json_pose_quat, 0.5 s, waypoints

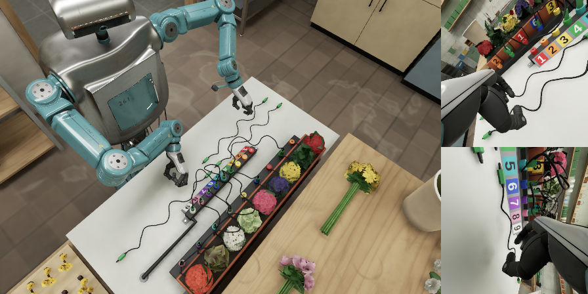R 416 -97 889, 2 -67 -74, 100 3 0, 11, tips 18 28 107, 17 66 107, 6 43 74. L 401 354 921, 1 2 -100, -100 -9 -1, 11, tips 17 -28 107, 17 -66 107, 6 -44 74. Base. Camera 808 -325 1945, -30 40 -87, 74 67 5
{"right": {"position": [0.416, -0.097, 0.889], "rotation": [0.259, 0.650, 0.669, -0.250], "gripper": 0.011, "thumb": [0.018, 0.028, 0.107], "index": [0.017, 0.066, 0.107], "middle": [0.006, 0.043, 0.074]}, "left": {"position": [0.401, 0.354, 0.921], "rotation": [0.010, -0.737, 0.675, 0.001], "gripper": 0.011, "thumb": [0.017, -0.028, 0.107], "index": [0.017, -0.066, 0.107], "middle": [0.006, -0.044, 0.074]}, "base": [0.000, 0.000, 0.000]}

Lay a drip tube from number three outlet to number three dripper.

{"right": {"position": [0.416, -0.097, 0.890], "rotation": [0.258, 0.651, 0.669, -0.250], "gripper": 0.012}, "left": {"position": [0.397, 0.362, 0.885], "rotation": [0.018, -0.728, 0.685, 0.019], "thumb": [0.017, -0.028, 0.106], "index": [0.017, -0.065, 0.107], "middle": [0.006, -0.044, 0.073]}}
